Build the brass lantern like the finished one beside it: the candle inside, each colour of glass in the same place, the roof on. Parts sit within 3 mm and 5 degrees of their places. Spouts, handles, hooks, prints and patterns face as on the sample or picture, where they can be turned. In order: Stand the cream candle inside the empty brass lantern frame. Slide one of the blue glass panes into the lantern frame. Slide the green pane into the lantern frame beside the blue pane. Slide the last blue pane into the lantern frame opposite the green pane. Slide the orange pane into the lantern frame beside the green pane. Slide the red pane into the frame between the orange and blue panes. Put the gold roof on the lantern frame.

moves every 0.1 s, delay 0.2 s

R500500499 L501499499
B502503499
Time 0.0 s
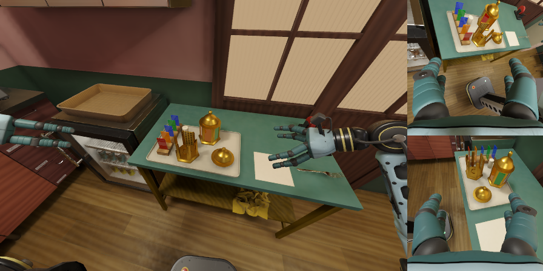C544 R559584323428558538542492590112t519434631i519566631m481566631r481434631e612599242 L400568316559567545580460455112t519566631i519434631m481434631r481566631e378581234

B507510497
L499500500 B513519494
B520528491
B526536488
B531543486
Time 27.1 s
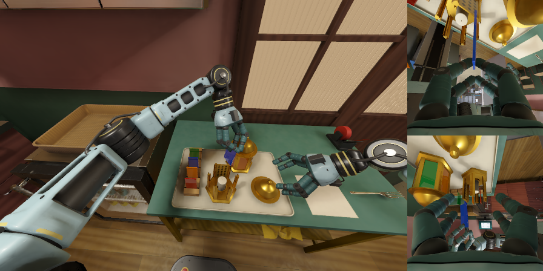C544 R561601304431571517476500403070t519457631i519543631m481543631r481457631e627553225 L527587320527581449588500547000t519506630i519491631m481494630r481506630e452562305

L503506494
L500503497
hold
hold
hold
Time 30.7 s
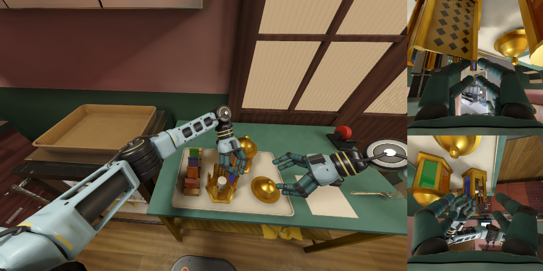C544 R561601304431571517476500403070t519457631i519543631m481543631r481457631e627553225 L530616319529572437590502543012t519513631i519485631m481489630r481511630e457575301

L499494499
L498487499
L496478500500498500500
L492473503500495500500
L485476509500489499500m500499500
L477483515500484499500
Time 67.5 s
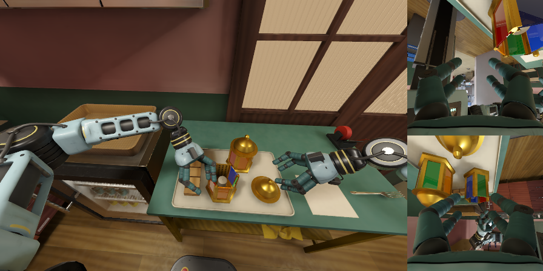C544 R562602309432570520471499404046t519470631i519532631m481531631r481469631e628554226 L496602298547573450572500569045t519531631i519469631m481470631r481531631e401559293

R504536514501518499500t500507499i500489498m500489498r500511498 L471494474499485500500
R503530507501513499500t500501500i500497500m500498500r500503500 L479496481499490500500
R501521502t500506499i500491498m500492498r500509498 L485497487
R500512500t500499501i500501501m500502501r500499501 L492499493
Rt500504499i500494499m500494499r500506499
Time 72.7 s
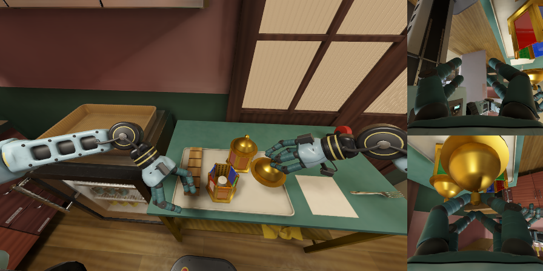C544 R550591316439571534451499413013t519487630i519516631m481506630r481496631e628557235 L484600287557572461556501583045t519531631i519469631m481470631r481531631e384557276

R443499499
R451499499
R460499499
R466501498
R470503499
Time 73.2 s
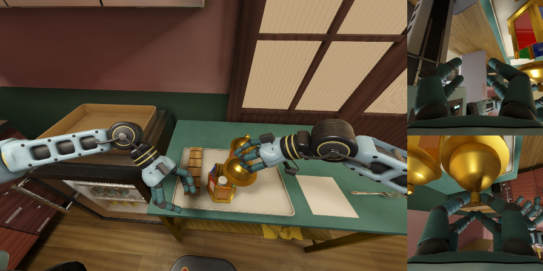C544 R527590316438571535451500413013t519487630i519515631m481506630r481496631e623563254 L484600287557572461556501583045t519531631i519469631m481470631r481531631e384557275

R476506499
R484508499
R492508498
hold
R499501498
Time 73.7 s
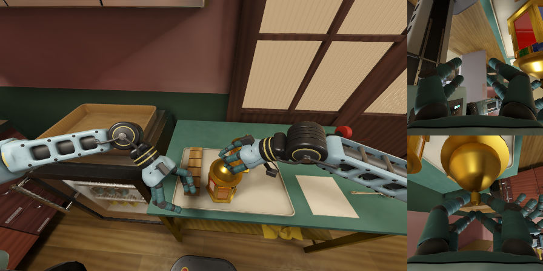C544 R517593316438571535451500413013t519487630i519515631m481506630r481496631e618566262 L484600287557572461556501583045t519531631i519469631m481470631r481531631e384557275

hold
hold
hold
R500502500
R501505500
R501508500
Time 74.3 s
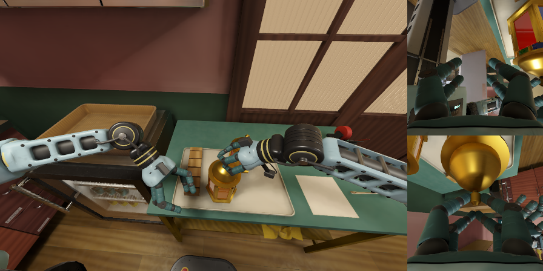C544 R517594316438571535451500413013t519487630i519515631m481506630r481496631e618567262 L484600287557572461556501583045t519531631i519469631m481470631r481531631e384557275

R501509500
R500508499
R500507499t499513494i501478489m500481489r500520488
R500505499t500504499i500492498m500493497r500507497
Rt500499500i500501500m500501500r500499500
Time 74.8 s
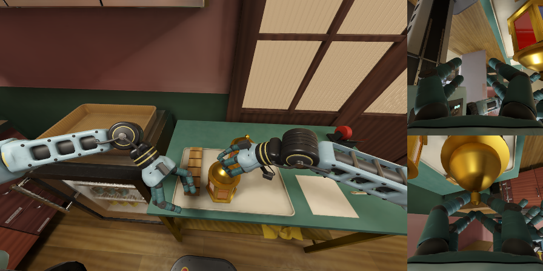C544 R517598317438570535451500413013t519486630i519516631m481506630r481495631e618568262 L484600287557572461556501583045t519531631i519469631m481470631r481531631e384557275

Rt500497500i500503500m500503500r500497500
Rt500495500i500505500m500505500r500495500
Rt500490500i500509500m500513500r500485500
Rt500492500i500507500m500513500
Rt500497500i500502500
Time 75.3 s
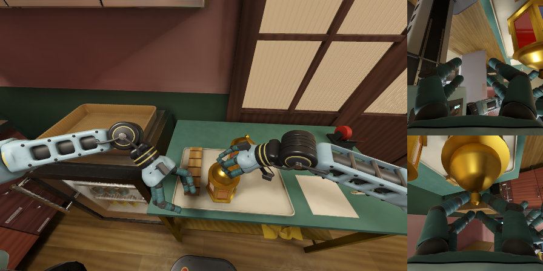C544 R517598317438571535451500413024t519480631i519521631m481512631r481489631e618568262 L484600287557572461556501583045t519531631i519469631m481470631r481531631e384557275

Rt500501500i500498500m500505500
hold
R500498499t500494501i500505500m500508501r500492500
R500493499t500487501i500513500m500514501r500486500
R500487498t500488500r500487500
R503477498m500509500
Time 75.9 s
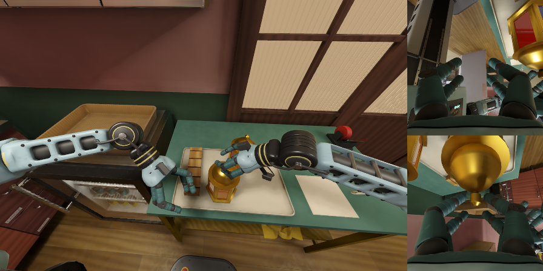C544 R517598317438571535451500413034t519475631i519524631m481524631r481476631e618568262 L484600287557572461556501583045t519531631i519469631m481470631r481531631e384557275

R507470499
R519470499
R532477499
R545484499r500499500
R552489499
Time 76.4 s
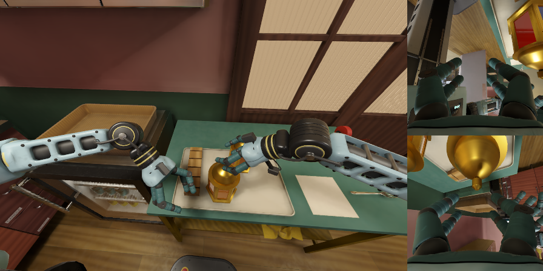C544 R521588316438571535450500413054t519465631i519535631m481535631r481465631e621564258 L484600287557572461556501583045t519531631i519469631m481470631r481531631e384557275

R550492499
R542494499
R530496499
R519497499
R510498499
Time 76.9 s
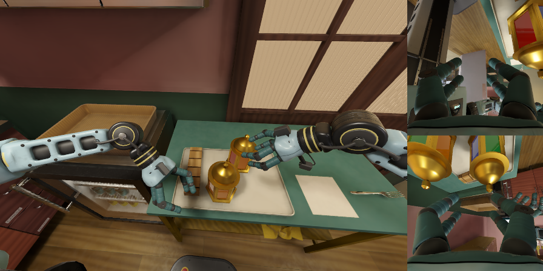C544 R540584317438570535451500413054t519465631i519535631m481535631r481465631e626559242 L484600287557572461556501583045t519531631i519469631m481470631r481531631e384557276

hold
hold
hold
hold
hold
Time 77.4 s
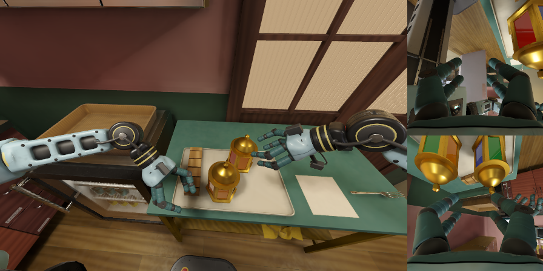C544 R544583317438570535451500413054t519465631i519535631m481535631r481465631e627558240 L484600287557572461556501583045t519531631i519469631m481470631r481531631e384557275

hold
hold
hold
hold
hold
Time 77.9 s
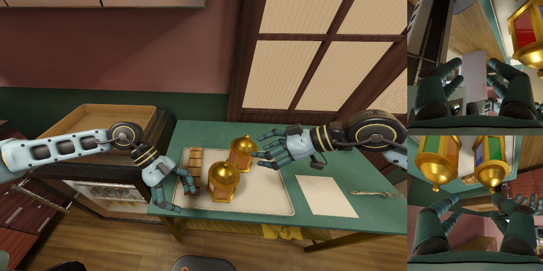C544 R544583317438570535451500413054t519465631i519535631m481535631r481465631e627558240 L484600287557572461556501583045t519531631i519469631m481470631r481531631e384557275

hold
hold
hold
hold
hold
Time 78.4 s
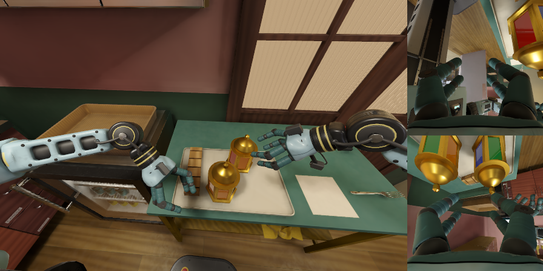C544 R544583317438570535451500413054t519465631i519535631m481535631r481465631e627558240 L484600287557572461556501583045t519531631i519469631m481470631r481531631e384557275

done
